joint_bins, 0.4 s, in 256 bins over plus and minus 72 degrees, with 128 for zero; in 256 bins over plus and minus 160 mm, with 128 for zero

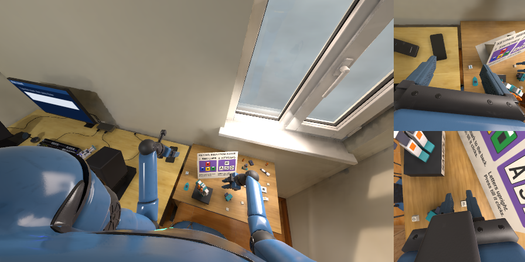R joints -3 7 70 34 -80 -99, 451 -73 801, -5 55 -84, 100 9 0, 30. L joints 20 -5 128 16 -95 153, 467 291 1038, 51 -11 -85, -21 -98 -1, 94. Torso joints 788. Base. Camera 106 21 1711, 63 18 -76, 28 -96 0

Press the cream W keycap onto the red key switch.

128 129 125 128 130 127 80 128 128 128 128 128 128 255 128 128 128 128
